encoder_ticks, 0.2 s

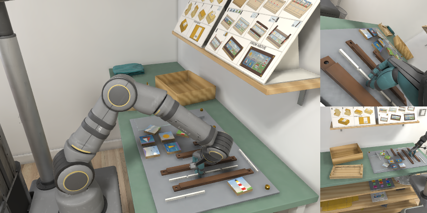R joints -12 30 -26 101 52 72 -129, 456 38 21, 0 -1 -100, -2 100 -1, 6, tips 13 30 105, 18 48 105, 3 48 105. Torso joints 439. Base. Camera 185 -592 631, 19 87 -45, 97 -23 -3
1916,2392,1758,3192,2635,2867,583,6,13,30,105,18,48,105,3,48,105,439,0,0,2048

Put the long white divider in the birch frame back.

1916,2394,1758,3191,2636,2867,582,0,13,36,105,18,43,105,3,43,105,439,0,0,2048
